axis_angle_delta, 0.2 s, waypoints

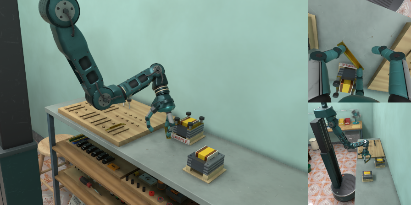R 461 -102 102, 1 0 -100, 12 99 0, 78, tips 0 -49 152, 38 22 152, -42 24 152. Base. Camera -315 -943 665, 61 71 -36, 77 -64 5

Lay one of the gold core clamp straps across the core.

position: 1.3 -6.0 0.4; rotation: -0.03 0.00 -1.00 16.5; gripper: 6.3; thumb: 0.0 0.5 0.0; index: 0.0 0.0 0.0; middle: 0.4 -0.5 -0.1
base: 0.0 0.0 0.0
